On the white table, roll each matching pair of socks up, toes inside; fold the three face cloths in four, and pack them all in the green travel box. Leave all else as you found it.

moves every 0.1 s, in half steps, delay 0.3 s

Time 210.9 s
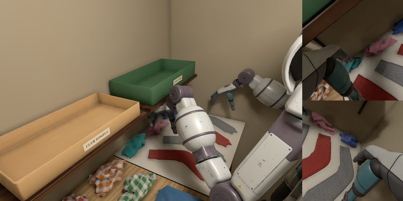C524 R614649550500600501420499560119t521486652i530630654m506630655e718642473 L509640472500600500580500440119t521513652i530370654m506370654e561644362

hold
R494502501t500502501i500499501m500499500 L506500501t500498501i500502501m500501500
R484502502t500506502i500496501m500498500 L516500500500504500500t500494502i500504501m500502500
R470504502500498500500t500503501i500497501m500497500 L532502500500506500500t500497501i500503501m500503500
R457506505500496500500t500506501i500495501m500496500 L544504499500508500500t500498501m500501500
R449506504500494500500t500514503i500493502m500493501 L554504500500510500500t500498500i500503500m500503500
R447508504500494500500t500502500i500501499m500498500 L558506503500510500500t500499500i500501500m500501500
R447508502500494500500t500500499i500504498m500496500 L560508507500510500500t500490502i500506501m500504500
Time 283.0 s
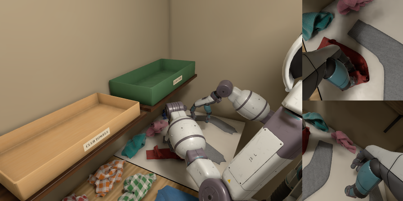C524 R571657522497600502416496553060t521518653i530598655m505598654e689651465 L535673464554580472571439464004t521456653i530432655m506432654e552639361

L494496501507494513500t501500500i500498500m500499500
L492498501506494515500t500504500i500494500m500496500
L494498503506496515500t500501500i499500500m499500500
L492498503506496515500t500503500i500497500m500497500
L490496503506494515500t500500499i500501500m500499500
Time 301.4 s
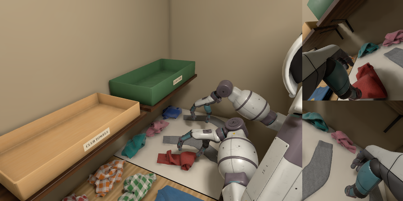C524 R571657522497600502416497553060t521518653i530598655m505598654e689651465 L541662449456590507589544486079t521492653i530392655m505392655e558638330

L498534500500508498500i500499500
L494534501t501499500i500501500m500502500
L490528501t501498500i499500500m500501500
L490520503t501494500i500502500m500502500e492496499
L492514503t500498500m500503500
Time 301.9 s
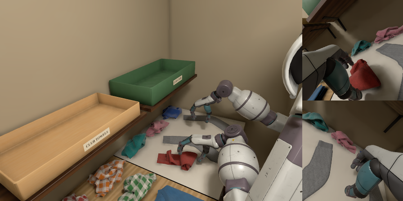C524 R571657522497600502416496553060t521518653i530598655m505598654e689651465 L542671449460591510588541476084t521494653i530390655m505390655e558637325

L494508503t500496500i500504500m500505500
L498506500t500497500i500504500m500505500
L498508500t500496500i500504500m500505500
L496508500t500495500i500504500m500504500
Lt500495500i500504500m500505500
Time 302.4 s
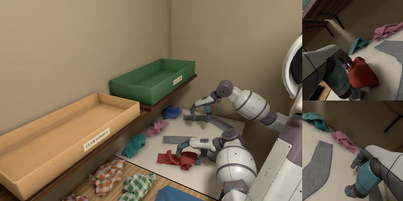C524 R571657522497600502416496553060t521518653i530598655m505598654e689651465 L540674450461591510588541476076t521490653i530393655m505394655e557636325

L494508499t500496500i500504500
L496508502t500496500i500505500m500505500
L498508500t500496500i500505500m500504500
L498508500t500496500i500505500m500505500
L496508500502500504500t500496501i500505500m500504500
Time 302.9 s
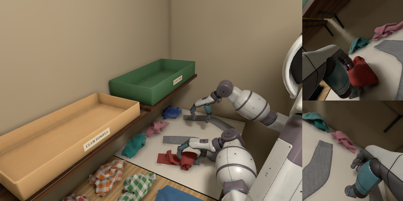C524 R571657521497600502416496553060t521518653i530598655m505598654e689651465 L540675450461592510588540476064t521484653i530399655m506401655e557636325

Li500505500m500504500
L496508500t500497501i500506500m500504500
Lt500496500i500506500m500504500
Lt500496500i500505500m500504500
L496508500t500496500i500505500m500504500
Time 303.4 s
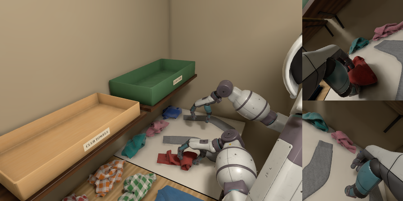C524 R571657521497600502416496553060t521518653i530598655m505598654e689651465 L540676450461591511588541476051t521478653i530406655m506408655e557636325

Lt500496500i500504500m500504500
Lt500496500
Li500503499
L498504500500500502500t500494499i500506499m500503499
Lt500492498i500508498m500504499
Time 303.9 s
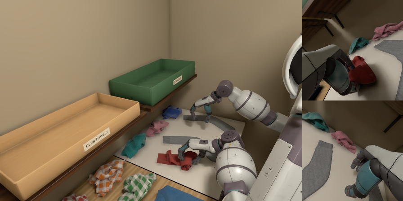C524 R571657521497600502416496553060t521518653i530598655m505598654e689651465 L539676450460591511588541476037t522471653i530414655m506414655e557636325

L498502502t500492498
Lm500503500
Li500503500
Lt500497500m500502500
L498500500t500497500i500503500
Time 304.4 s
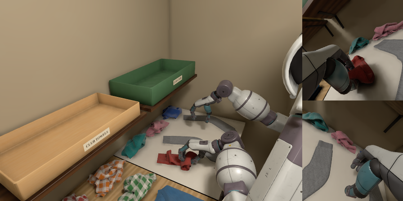C524 R571657522497600502416496553060t521518653i530598655m505598654e689651465 L539677450459591511588542476023t522463652i530421653m506418654e557636325

Lt500496500i500503500m500502500
Lt500496499i500504499m500503499
Lt500496499
Lt500496499i500504499m500503499
Lm500502500
hold
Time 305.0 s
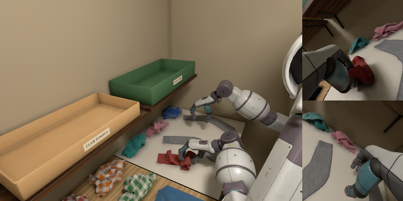C524 R571657522497600502416496553060t521518653i530598655m505598654e689651465 L539677450459591511588542476017t522460652i530425653m506422653e557636325

hold
Lt500496500m500502500
L500500500500500498500
L498498500497498492500t500495499i500503499
L498494500496496485500t500494499i500504500m500503500
L496490502495494477500i500505499
L496488502493494471500m500503499
L496486502492494469500t500494499i500505499m500503499e488500519
L496488502492494469500i500505499e488498519
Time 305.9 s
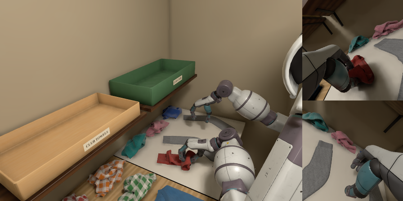C524 R571657522497600502416496553060t521518653i530598655m505598654e689651465 L539676450468594508592533477014t522459652i530425654m506424654e557636326

L496490502494494469500e490500519
L496488502494494467500t501492498i500505499m500503499
L498492500494496467500
L496488502494496469500i500505499
L496492500494494469500m500503500
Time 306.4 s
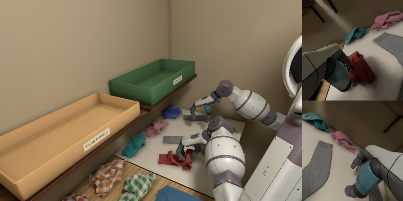C524 R571657521497600502416497553060t521518653i530598655m505598654e689651465 L539674450494600501598506481013t522459653i530427654m506425654e555637330

L496494500494494467500
L496496500496494467500i499505499
L496496500496494467500t501491498m501503499e494500517
L496500500496494467500i499506499
L494500501496496467500i500506498m500503499
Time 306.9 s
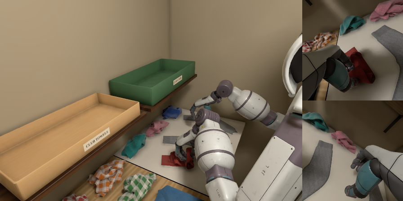C524 R571657522497600502416496553060t521518653i530598655m505598654e689651465 L539671450522597497596478486012t522459653i530428654m505426654e554638335

L494504499496496467500t501490498m500504499
L494502499496496469500i500506498
L496502500496496467500t501489497e496502518
L496502502498496470500i500506498e482494512
L496502500499496476500m500504499e475488503
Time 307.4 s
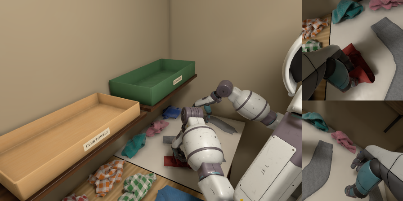C524 R571657522497600502416496553060t521518653i530598655m505598654e689651465 L539671449549587495587451491011t522460654i530429654m506428654e554638339

L496502500498498484500
Le490492501
Lm500503499
hold
hold
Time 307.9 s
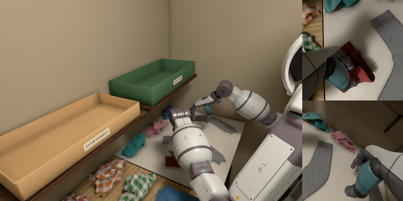C524 R570657521497600502416496553060t521518653i530598655m505598654e689651465 L539671450564577495576436494011t522460654i530429654m506428654e550637341

hold
hold
Le491494495
L500500500500502502500e483490492
L498500500502502504500t500491498i500504499m500501499e483490490
L498498500501502506500t500496499i500499500m500499500
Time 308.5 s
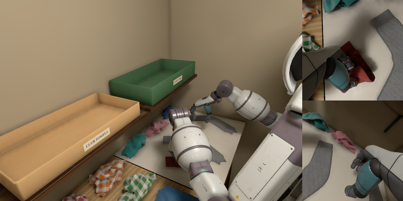C524 R571657522497600502416496553060t521518653i530598655m505598654e689651465 L539671450564577495577436494011t522460654i530429654m506428654e550636340

L498498502501502508500t500501499i500494500m500495500
L496496502503504512500t500498499i500497500m500498500
L494498501503504512500t500502500i500494500m501495500
L494498501503502512500t500501500i499497500
L492498501500502514500t500504500i499493500m501493500
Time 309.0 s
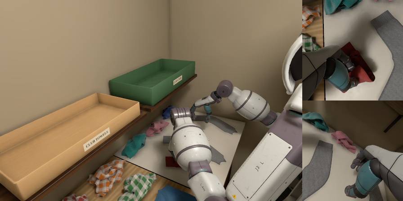C524 R571657522497600502416496553060t521518653i530598655m505598654e689651465 L539671450560580494580440492016t522461653i530425654m505425655e547634339

L492498501500502516500t500502500i500498500m500498500
L490498501502502516500t500504500i500497500m500497500
L490498503502500516500t500502500i501500500m499500500
L484496502502500518500t500505500i500496500m500496500
L479494504503500523500t500501500i500499500m500499500
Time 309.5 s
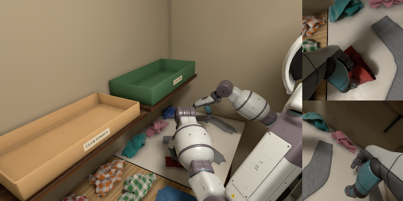C524 R571657522497600502416496553060t521518653i530598655m505598654e689651465 L536671450549587494586451489025t521464653i530419655m506419655e546633338

L475496503503500525500t500504500i500496500m500496500
L473496503503500525500t500501500i500499500m500499500
L473496503503500525500t500504500i500496500m500496500
L473496503503500525500t500506500i500494500m500494500
L475496503503500525500
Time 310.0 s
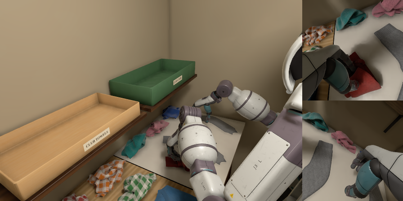C524 R571657522497600502416496553060t521518653i530598655m505598654e689651465 L531670451532595496594467488033t521468653i530416655m506416655e544632336

L475498503503500527500
L475500503505500527500i500499500
L477500503505500527500
L480500502503500527500e495494491
L482500502503500527500e495494493
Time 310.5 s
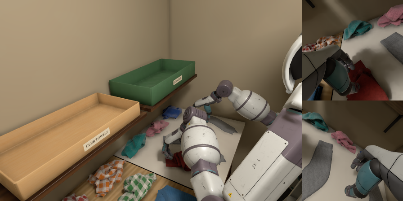C524 R571657522497600502416496553060t521518653i530598655m505598654e689651465 L523670452511599498599489488045t521474653i530409655m506409655e543631334

L484502502503500525500
L490504501502500518500
L496502502501500510500
hold
hold
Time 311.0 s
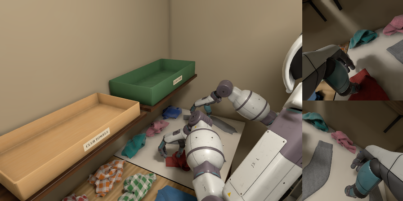C524 R571657522497600502416496553060t521518653i530598655m505598654e689651465 L518670452489599502599511488045t521475653i530409655m506409655e542630333

L500500500
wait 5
L500498500
L498492500t500501500i500499500m500499500
L498486502502500502500
L498476504501502506500t500504500i500496500m500496500
L500472504501504508500t501501500i500499500m500499500
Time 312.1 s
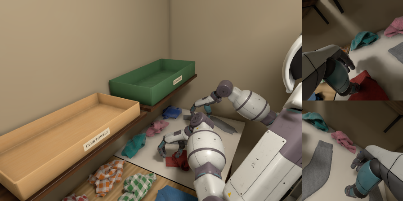C524 R571657522497600502416496553060t521518653i530598655m505598654e689651465 L517670453487599502598514488045t521475653i530409655m506409655e542630333

L502470504501506508500t501504500i500496500m500496500
L506472503501506508500t500501500i500499500m500499500
L514472502503506510500t500504500i500496500m500496500e492494497
L526474501503506512500t500501500i500499500m500500499e495494495
L538478499502508514500t500504500i500496500m500496500
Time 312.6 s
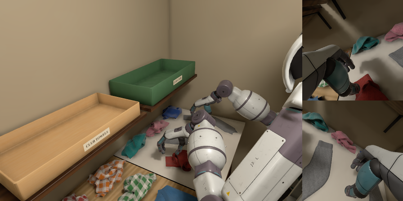C524 R571657522497600502416496553060t521518653i530598655m505598654e689651465 L517663454481598503597519485052t522478653i530406655m506406655e541629333

L547480497502510514500t500501500i500499500m500499500
L549492496503508512500t500504500i500496500m500496500
L547498495503506510500t500501500i500499500m500499500
L547506494501506508500t500505500i500496500m500496500
L545508491501504508500t500501500i500499500m500499500e513508491
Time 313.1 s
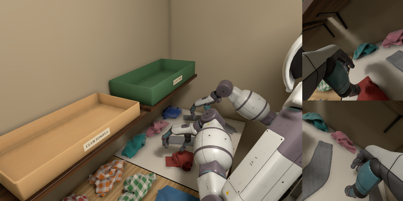C524 R571657522497600502416497553060t521518653i530598655m505598654e689651465 L525657453471595507593530479059t521481653i530402655m506402655e542629331

L537510490501502506500t500504500i500496500m500496500
L529510491502502504500t500506500i500494500m500494500
L517506496t500509500i500492500m500492500
hold
hold
